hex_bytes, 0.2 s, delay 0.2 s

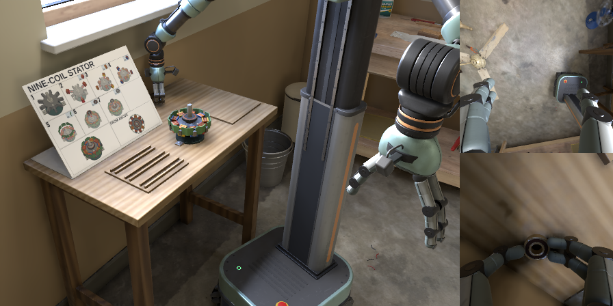R -254 828 1649, 0 100 0, 22 0 -97, 32, tips 0 -25 129, 12 23 130, -12 23 130. L 271 459 556, 0 100 0, -65 0 76, 126, tips 0 75 145, 12 -74 147, -12 -74 147. Base. Camera 835, 2 54 84, 100 -4 0

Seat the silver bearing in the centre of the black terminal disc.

8018027A5800800800DE9800800800800800800800800800800800800800800800000800800800800800800800800800800800800
